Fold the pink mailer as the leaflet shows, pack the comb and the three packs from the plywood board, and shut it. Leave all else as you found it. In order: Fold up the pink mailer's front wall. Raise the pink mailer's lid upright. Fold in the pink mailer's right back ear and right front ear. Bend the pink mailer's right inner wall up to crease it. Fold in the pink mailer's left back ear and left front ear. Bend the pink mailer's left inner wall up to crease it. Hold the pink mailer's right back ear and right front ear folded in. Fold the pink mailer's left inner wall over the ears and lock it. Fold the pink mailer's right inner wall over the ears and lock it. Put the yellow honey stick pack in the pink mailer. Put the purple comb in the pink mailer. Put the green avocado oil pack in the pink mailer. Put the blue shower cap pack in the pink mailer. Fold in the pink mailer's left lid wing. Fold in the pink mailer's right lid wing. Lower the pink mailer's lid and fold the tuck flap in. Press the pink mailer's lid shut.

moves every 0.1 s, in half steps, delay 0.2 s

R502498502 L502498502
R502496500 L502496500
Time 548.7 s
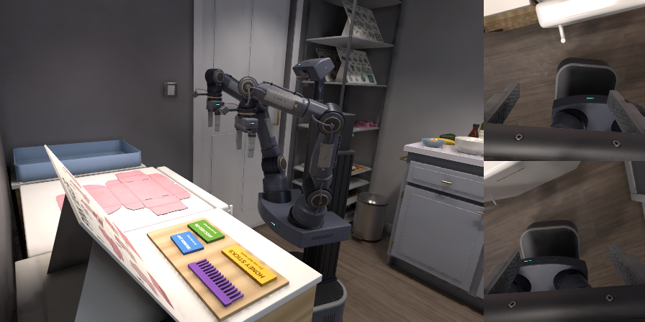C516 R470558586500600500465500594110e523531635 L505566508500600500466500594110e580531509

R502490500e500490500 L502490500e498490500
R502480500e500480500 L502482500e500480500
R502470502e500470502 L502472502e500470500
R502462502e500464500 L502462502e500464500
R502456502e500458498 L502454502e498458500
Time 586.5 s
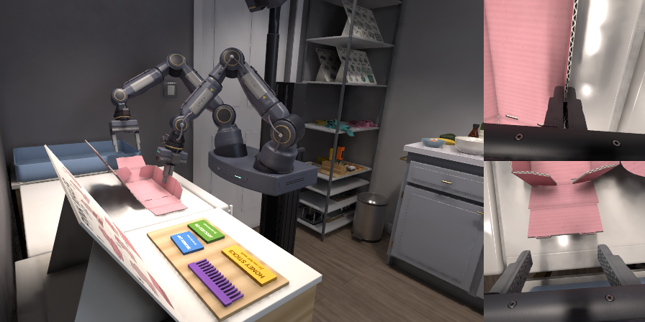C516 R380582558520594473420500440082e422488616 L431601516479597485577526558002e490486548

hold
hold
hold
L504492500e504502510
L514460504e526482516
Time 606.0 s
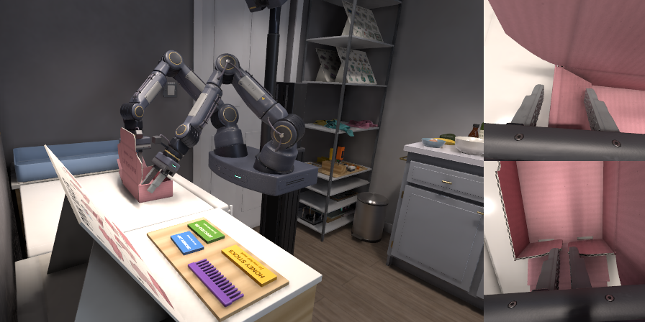C516 R399595532506600495419502441012e421488591 L422598486446575462441499581050e484494548

hold
L504500498
hold
L504500498498500500466
hold
L502498500500500500500
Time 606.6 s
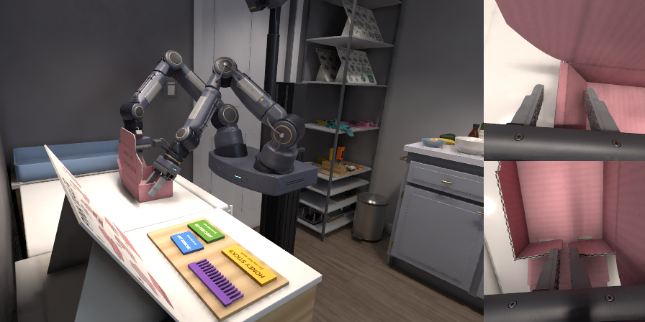C516 R399595532506600495419502441012e421488591 L423600485447576461441500580050e483495549

hold
hold
hold
R504514502
hold
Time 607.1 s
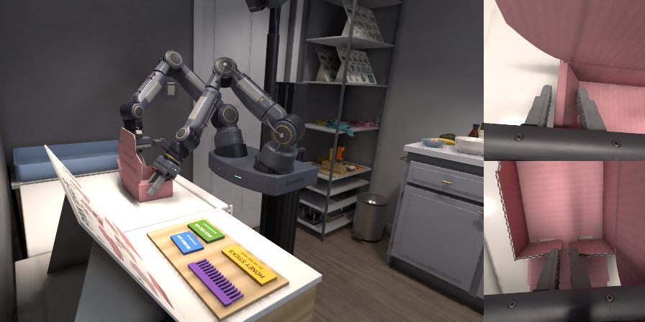C516 R399595532506600495419502441012e421488591 L422599486447575461441500581022e483495549

L504504496
L504510496
L504518496
L504526496
L504530496
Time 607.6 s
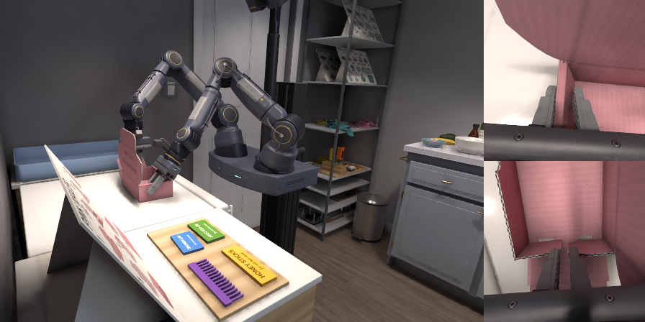C516 R399595532506600495419502441012e421488591 L423599486446575462441499581020e482496550

L504528496
hold
hold
hold
hold
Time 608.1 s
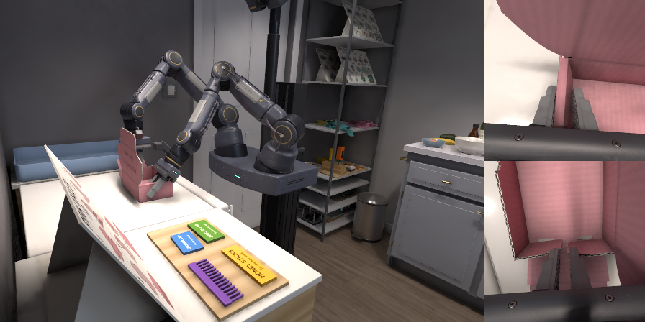C516 R399595532506600495419502441012e421488591 L423602485446575462441499581019e481499551

hold
hold
L504506496498498498491
L506506496
L506508496
L506510496
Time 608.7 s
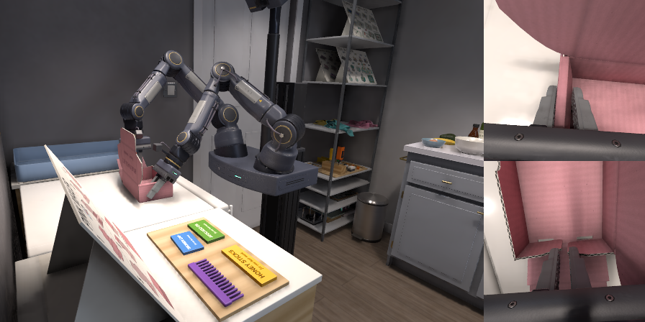C516 R399595532506600495419502441012e421488591 L423603485446575462441499581018e481499551

L506516496
L504520498498498498495
L504524498
L502528500
L502528500
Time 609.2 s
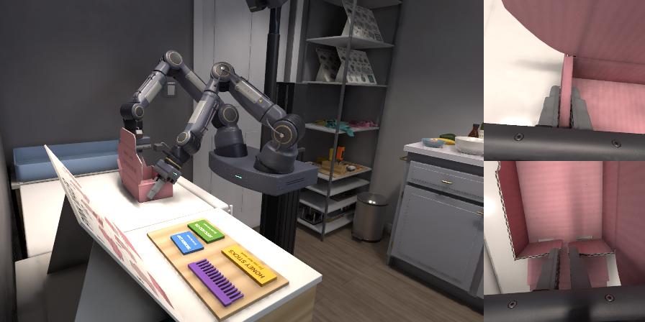C516 R399595532506600495419502441012e421488591 L423603485446575461441499581011e480500551

hold
hold
L502526500498498498505
L502528500
L500530500
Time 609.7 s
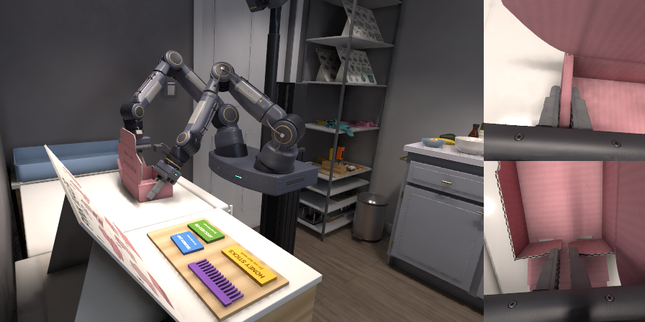C516 R399595532506600495419502441012e421488591 L423603485447576462441499581011e480500551

L500530500
hold
hold
L498512498
L498500498
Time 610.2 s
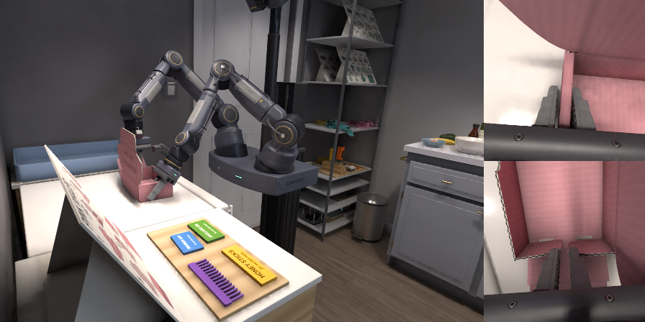C516 R399595532506600495419502441012e421488591 L424604485449578463441500581016e480498547

L498498500
hold
hold
hold
L498500502498500504491
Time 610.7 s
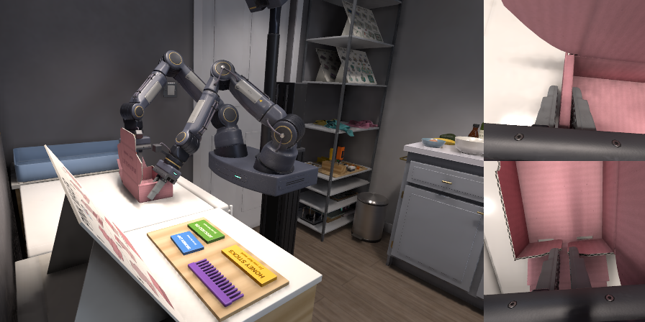C516 R399595532506600495419502441012e421488591 L424603484449577462440500580016e481498549

L498498502
hold
hold
L500504502
L500510502
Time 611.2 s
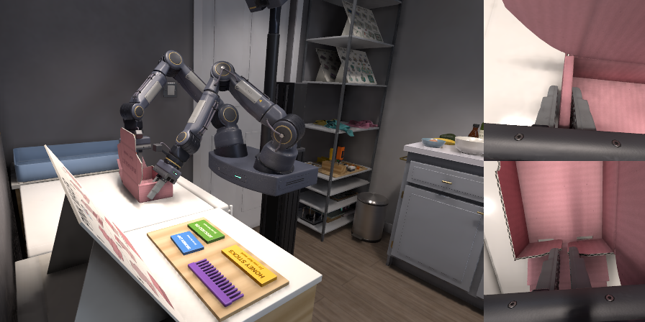C516 R399595532506600495419502441012e421488591 L423603484448576461440500580016e481499551

L500514502
L500518500
L500522500
L500524502
L500526500
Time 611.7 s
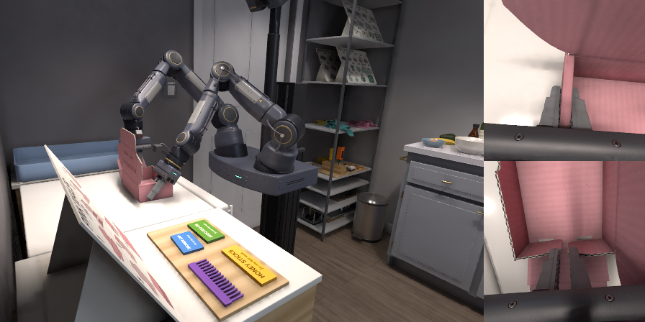C516 R399595532506600495419502441012e421488591 L423604485448576462441500581009e480500550

hold
hold
hold
hold
hold
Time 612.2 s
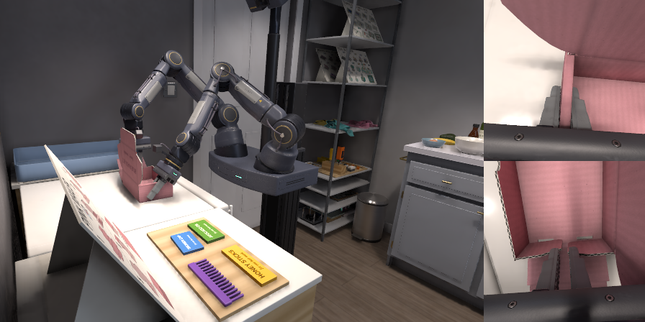C516 R399595532506600495419501441012e421488591 L423604485448576462441500581009e480500550

L500524500498498502507
L500526500
L500530500
L500532500
L498530500
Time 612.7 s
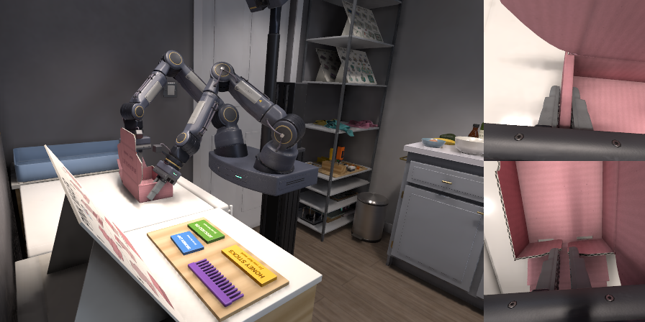C516 R399595532506600495419501441012e421488591 L423604485448577462441501581016e480500550

L498526500
L498512500
L498500500
L498498498
L498500500
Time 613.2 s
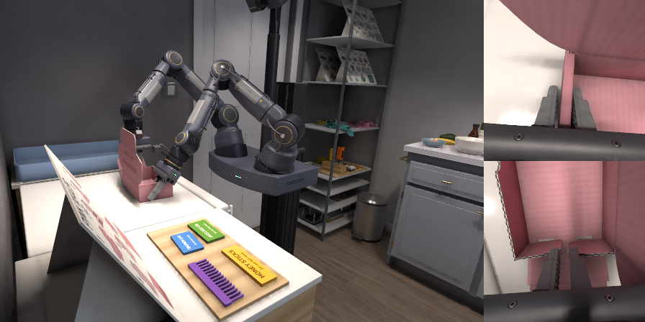C516 R399595532506600495419502441012e421488591 L424604485449578463441500581016e480498548

hold
hold
R502478508500500502539 L498504502498500502492
R498446514496502504500 L500506502
R482434526488508504500
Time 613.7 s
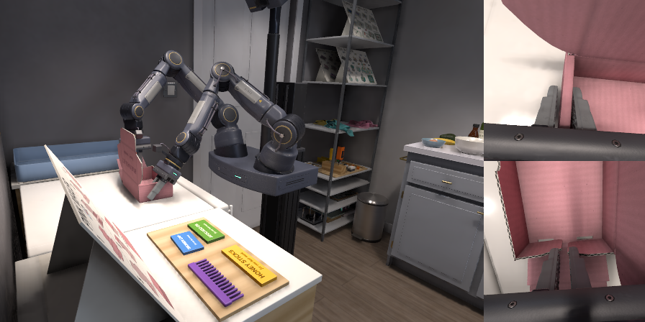C516 R398593533506600495419502441014e422487592 L423604485448576461440501580016e481499551

R463446541482514500500 L500506500
R443470553476520494500
R431490559472522490500
R425500561472524490500
R429504559474522490500
